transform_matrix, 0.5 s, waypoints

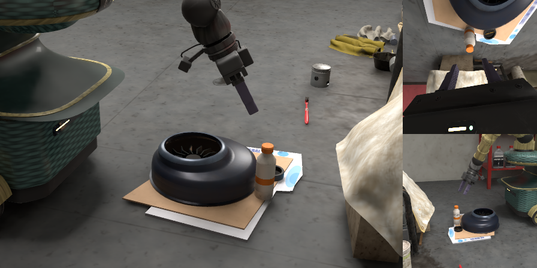R 498 81 235, 47 9 -88, -34 93 -9, 55. Camera 697 -983 692, -24 86 -44, 96 28 2
matrix: -0.813 -0.343 0.470 0.498 -0.345 0.935 0.085 0.081 -0.469 -0.093 -0.878 0.235; gripper: 0.055

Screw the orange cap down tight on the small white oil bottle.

matrix: -0.766 -0.333 0.550 0.499 -0.339 0.936 0.093 0.080 -0.546 -0.115 -0.830 0.245
